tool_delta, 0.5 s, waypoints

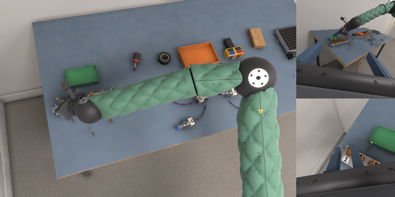R -229 884 355, -63 66 41, 54 -1 84, 24. L -356 753 -85, 45 7 89, 89 5 -45, 110. Camera 998, 11 91 39, 99 -12 0

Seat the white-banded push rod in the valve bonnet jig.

R455490452529500475500 L500500500500500500500
